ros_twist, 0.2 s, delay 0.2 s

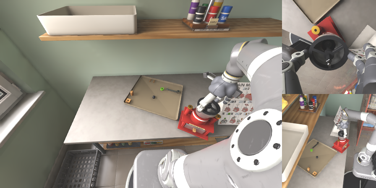R 334 -229 1066, 1 -3 -100, 42 -91 3, 105, tips 0 -65 176, 30 100 175, 0 63 178, -30 95 176. Base. Camera 19 153 1504, 68 -3 -73, -4 -100 0

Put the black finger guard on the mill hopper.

twist: {linear: {x: 0.000, y: 0.001, z: 0.001}, angular: {x: 0.00, y: 0.00, z: 0.00}}
gripper: {position: 0.089}
thumb: {thumb_x: 0.000, thumb_y: -0.016, thumb_z: 0.003}
index: {index_x: 0.000, index_y: 0.000, index_z: 0.000}
middle: {middle_x: 0.000, middle_y: 0.023, middle_z: 0.004}
ring: {ring_x: 0.000, ring_y: 0.000, ring_z: 0.000}
cmd_vel: {linear: {x: 0.000, y: 0.000}, angular: {z: 0.00}}
